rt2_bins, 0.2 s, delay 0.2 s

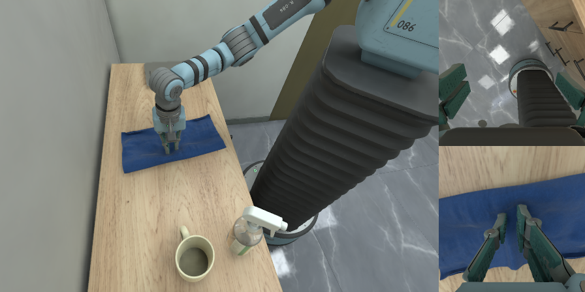R 385 -463 828, 0 0 -100, 62 -78 0, 14. L 553 212 1004, 0 0 -100, 0 -100 0, 120. Camera 716 -206 1374, -59 -18 -79, -44 89 13

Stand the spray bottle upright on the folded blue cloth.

0 133 136 142 128 128 145 175 128 128 128 128 128 128 0
